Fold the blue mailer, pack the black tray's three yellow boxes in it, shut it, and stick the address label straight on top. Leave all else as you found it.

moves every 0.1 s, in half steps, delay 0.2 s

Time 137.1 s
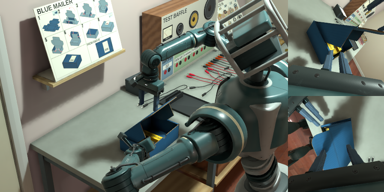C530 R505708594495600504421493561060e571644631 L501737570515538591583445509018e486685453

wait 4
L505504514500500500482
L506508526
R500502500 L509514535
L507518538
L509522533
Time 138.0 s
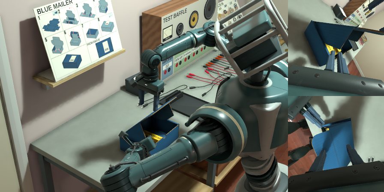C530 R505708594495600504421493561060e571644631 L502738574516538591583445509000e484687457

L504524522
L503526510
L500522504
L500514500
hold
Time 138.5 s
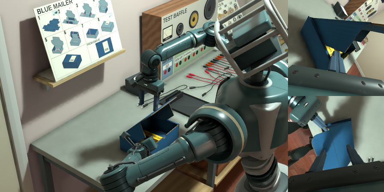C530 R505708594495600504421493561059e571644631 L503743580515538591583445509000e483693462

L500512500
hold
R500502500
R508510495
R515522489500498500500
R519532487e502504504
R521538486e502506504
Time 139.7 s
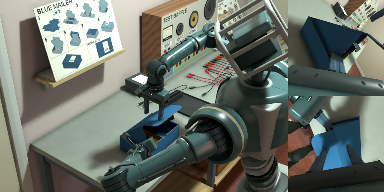C530 R510719589494600504420493560059e570648632 L503744580515538591583446509000e483693462

R491542509502500500513
R487532513507500508500
R483524515511500515500
R481518517518500523489
R479514518522500526469e497480488
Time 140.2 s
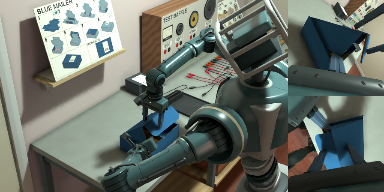C530 R508728591489599507421487560072e569651632 L503744580515538591583446509000e483693462

R481514515520500523500e495482488
R483510515513500517500
R489506511509500509500
hold
hold
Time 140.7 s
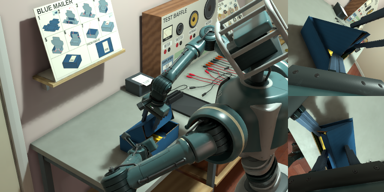C530 R505730594473594520425466557042e568648631 L503744580515538591583445509000e483694462

R498506504500500500500
hold
hold
R498506504498500496497 L500502494
R498506502496500494500 L497492486
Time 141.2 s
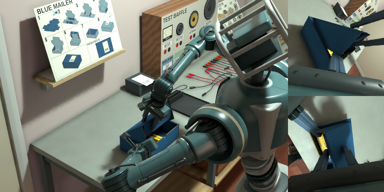C530 R505730594472594520425466557042e568648631 L503744580515538591583445509000e483694462

R498508502498500494500 L493478460
L487468435498500500500
R502510502500500498500 L486470445494500502500
R502512502502500502500 L488480471486500505500
R502512500502500502500 L487488485482500507500
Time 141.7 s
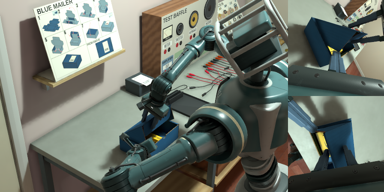C530 R504730594474595519424467557041e568648631 L501738570515540591583446510000e485685453

R502512502502500502500 L485490485481500507500
R502512500502500502500 L487492485482500507500
R502514502504500504500 L487492491482498507500
R502516502506500506500 L487494493482498505500
R502514502506502506500 L485492493484498505500e498446524
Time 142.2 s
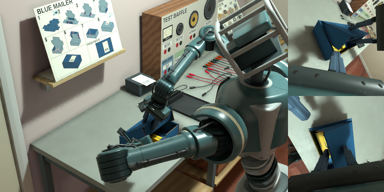C530 R505732593470593522426462555041e568648630 L498735566511554584586453519000e481665459

R502514500504502506500 L483492493484498507500e501460514
R502512500504500506500 L487492493484498507500e503474508
R502514500506500506500 L489490493480500505500e502476506
R504518500509500509500 L485488489473500508500e505462514
R506524500511500515500 L479480484465500513500e508442525
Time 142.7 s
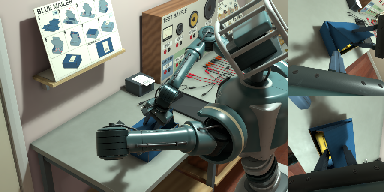C530 R506734593464589526428455554041e567649629 L495733565507564577588460525000e481655463

R506528500515500519500 L477476482461498513500e510438529
R504530500518500521500 L477474482461496513500e508452525
R504526498511500511510 L479478484467498511500e505472520
R504518496496500494500e496504496 L485484489477498508500e501488512
R504510496484500479500 L492492495486500505500e499496508
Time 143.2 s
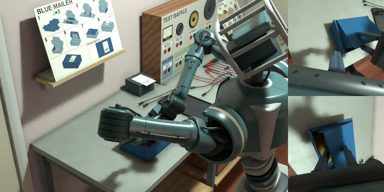C530 R507740592451579537437439548041e562652625 L490727561498584554591479536000e483642468

R504504496480500473500
R506506496478500470500
R506504494478500470500
R507504491478500470508
R507506491476500468500
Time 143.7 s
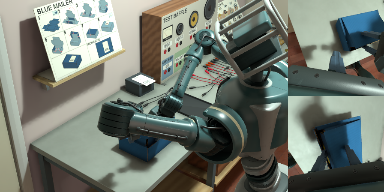C530 R508741591467591525427458555051e565652628 L488726560495588546592485537000e483642469

R507508491476500468509
R508510493478500470500
R507510491480500473500e496526502
R506512494482500477500e496522500
R504512496487500483500
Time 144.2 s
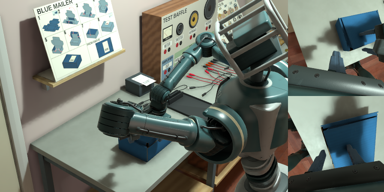C530 R510743589494600505420492560062e566657631 L488726560495588547592485538000e483642469

R502512498
R500510500
hold
hold
hold
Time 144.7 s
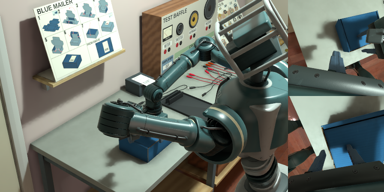C530 R511745589501600499420501560061e565660631 L488726560495588547592485538000e483642469

hold
hold
L498502500
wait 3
R500486500
R500470504500500500469
R500452530504500506500
R503446562509500511500
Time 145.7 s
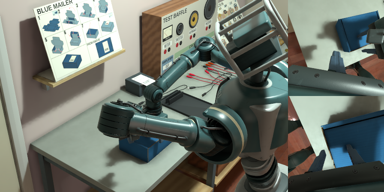C530 R511742589501600499420501560062e566659631 L488726560495588547592485538000e483642469

R505454590511498517500 L500500506498504500500
R504468604514498521500e561466544 L499500512496510502500e493508511
R504478610516500523500 L498500522494522504500e489512519
R504478612518500523500 L494500529492532505500e486520527
R505478614518500523500 L493498539488540507500e481528538
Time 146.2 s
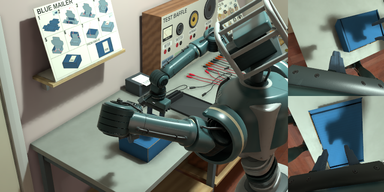C530 R512732608488599508421485559039e580650641 L488726562496589545593487533000e482643472

R504482612516500521500 L493498543486546507500e479534546
R503484614516500523500 L493498545486548507500
R502488612518500523500 L493498545488548507500
R505492614520502525500 L491496545489548509500
R505496614520504527500 L489498545487550509500
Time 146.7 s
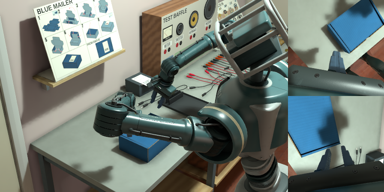C530 R514727640467591524427459554031e598649650 L486725573507594534600495493000e478649484

R503500614522504526500e562540525 L489498545487550509500
R503502614522506528500 L491498543487548509500
R503508614522506528500 L491498539488544507500
R503508614524506528500 L492498533490536507500e508504558
R505512614524506528500 L492498525494526504500e509498541
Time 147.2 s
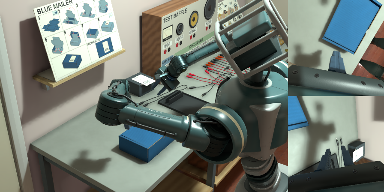C530 R515727667450576541440435548031e613658655 L483725583511597520590500456000e478652502

R504512612522506530500 L495498516496516504500e506498528
R504512610522506528500 L496500506498508502500
R502508602522506526500
R502508580518506521500
R502504554511504515500
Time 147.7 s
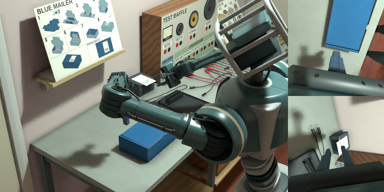C530 R517730696437552557460415534031e619670657 L482725588510598514580500441000e480652508

R500500526
R501500508
hold
hold
R494510504502500502500
